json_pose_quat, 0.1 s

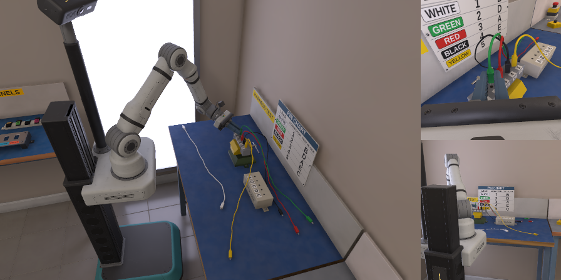R 599 148 158, 72 -61 -33, -64 -76 2, 10. Base. Camera 274 -946 1047, 12 75 -64, 99 -15 2
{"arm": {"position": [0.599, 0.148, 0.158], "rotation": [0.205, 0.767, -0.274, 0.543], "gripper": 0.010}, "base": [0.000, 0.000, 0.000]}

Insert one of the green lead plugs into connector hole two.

{"arm": {"position": [0.599, 0.149, 0.148], "rotation": [0.205, 0.767, -0.275, 0.543], "gripper": 0.000}}
